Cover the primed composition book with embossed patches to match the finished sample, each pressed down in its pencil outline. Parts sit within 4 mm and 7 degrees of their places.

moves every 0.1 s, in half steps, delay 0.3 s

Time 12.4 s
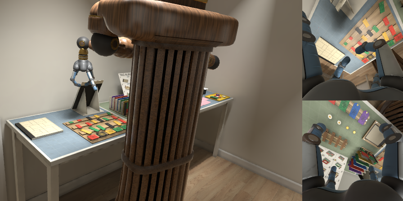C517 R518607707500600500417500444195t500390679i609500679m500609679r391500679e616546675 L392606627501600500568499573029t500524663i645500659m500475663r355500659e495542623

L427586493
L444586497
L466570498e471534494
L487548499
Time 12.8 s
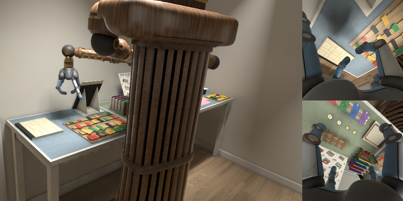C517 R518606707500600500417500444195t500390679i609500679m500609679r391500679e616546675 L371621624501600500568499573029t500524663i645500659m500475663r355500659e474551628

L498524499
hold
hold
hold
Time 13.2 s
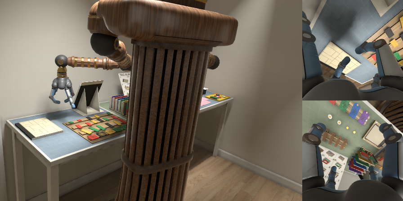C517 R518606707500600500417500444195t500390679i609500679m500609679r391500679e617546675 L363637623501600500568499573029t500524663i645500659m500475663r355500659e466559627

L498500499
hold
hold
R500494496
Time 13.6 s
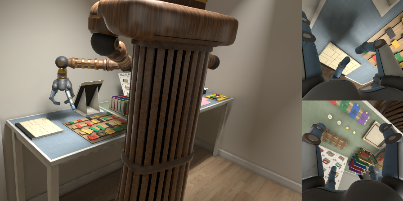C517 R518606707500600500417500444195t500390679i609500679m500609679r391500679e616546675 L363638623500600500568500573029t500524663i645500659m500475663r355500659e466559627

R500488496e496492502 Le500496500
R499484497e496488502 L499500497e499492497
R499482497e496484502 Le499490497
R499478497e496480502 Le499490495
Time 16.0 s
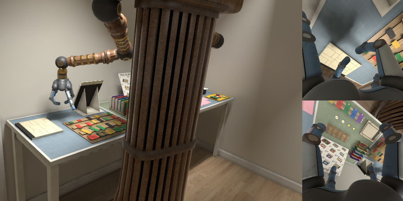C517 R518567707500600500417500444195t500390679i609500679m500609679r391500679e617508675 L363638624500600500568500574029t500524663i645500659m500475663r355500659e462539619

R500474496e496476502 L499496497e494484494
R500478496e496482502 Le496488495
R499482497e496484502 Le496490495
R498486496e495488504
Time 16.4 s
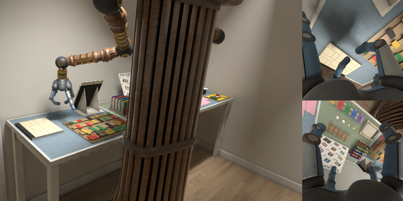C517 R518560707500600500417500444195t500390679i609500679m500609679r391500679e617500675 L363639624500600500568500573029t500524663i645500659m500475663r355500659e461534618

R498490496
hold
hold
R500496496
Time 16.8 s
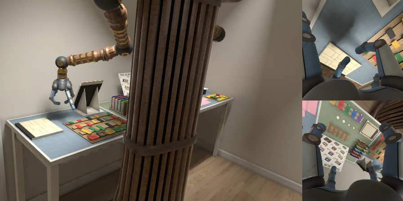C517 R518557707500600500417500444195t500390679i609500679m500609679r391500679e617496675 L363638624500600500568500573029t500524663i645500659m500475663r355500659e460532617

hold
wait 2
Le505520484
Le509544466
Le510554457
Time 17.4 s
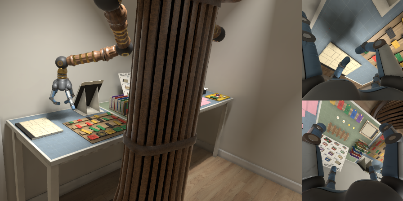C517 R518556707500600500417500444195t500390679i609500679m500609679r391500679e617496675 L363638624500600500568500573029t500524663i645500659m500475663r355500659e460532617

Le506556455
Le503554453
Le500552453
Le497550451
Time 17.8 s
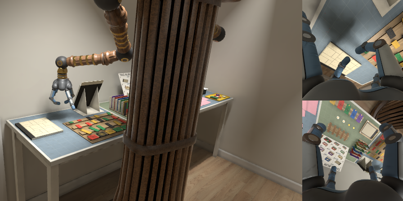C517 R518556707500600500417500444195t500390679i609500679m500609679r391500679e617496675 L363638624500600500568500574029t500524663i645500659m500475663r355500659e462540610

R499498497 Le493548449
Le489546449
Le486544450
Le483540450
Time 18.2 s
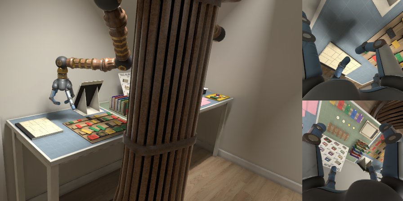C517 R518556707500600500417500444195t500390679i609500679m500609679r391500679e617496675 L363638624500600500568500574029t500524663i645500659m500475663r355500659e463552600

Le480538451
Le478536452
Le477532453
Le474528454
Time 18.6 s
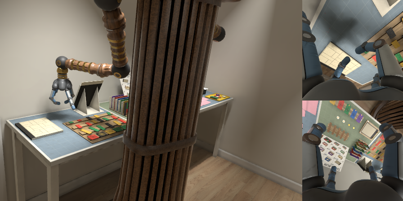C517 R518556707500600500417500444195t500390679i609500679m500609679r391500679e617496675 L363638624500600500568500573029t500524663i645500659m500475663r355500659e461562588

Le473526456
Le472524457
Le471522459
Le472518462
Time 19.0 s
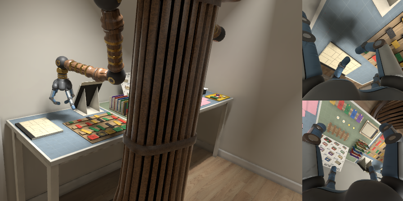C517 R518556707500600500417500444195t500390679i609500679m500609679r391500679e617496675 L363638624500600500568500573029t500524663i645500659m500475663r355500659e456569577

Le472516465
Le473514467
Le474512470
Le476508474
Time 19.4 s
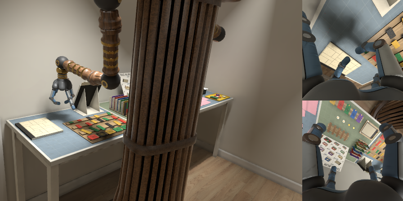C517 R518556707500600500417500444195t500390679i609500679m500609679r391500679e617496675 L363638624500600500568500573029t500524663i645500659m500475663r355500659e450575567

Le478506478
Le479506480
Le483504485
hold
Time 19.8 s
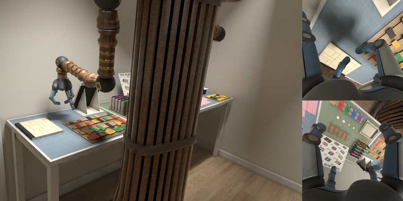C517 R518556707500600500417500444195t500390679i609500679m500609679r391500679e617496675 L363638623500600500568500573029t500524663i645500659m500475663r355500659e445577559

hold
L502498497
L515500486
L533504476
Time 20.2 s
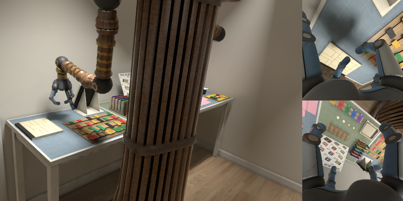C517 R518556707500600500417500444195t500390679i609500679m500609679r391500679e617496675 L363638623500600500568500574029t500524663i645500659m500475663r355500659e441579555

L564508471
L594510475500502500500
L612514481
L619516488501504498500
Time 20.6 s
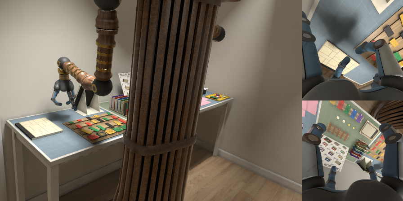C517 R518557707500600500417500444195t500390679i609500679m500609679r391500679e617496675 L368639621500600500568500574029t500524663i645500659m500475663r355500659e442580550

L621518493499506497500
L621518496500506496500
L621518500500506496500
L620520502500506496500
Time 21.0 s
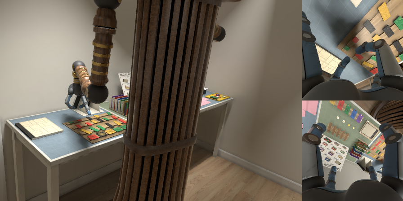C517 R518556706500600500417500444195t500390679i609500679m500609679r391500679e617496675 L393642617498600500570501572029t500524663i645500659m500475663r355500659e441583526

L622520503501506498500
L622520506501506498500
L619524511
L616526513499504497500
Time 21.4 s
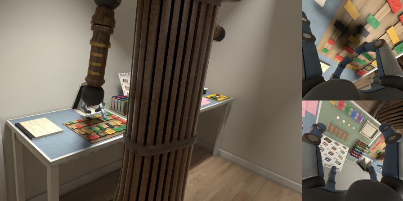C517 R518557707500600500417500444195t500390679i609500679m500609679r391500679e616496675 L420646618499600500573501569029t500524663i645500659m500475663r355500659e438583515

L611530518
L598532524
L567530524
L536526522
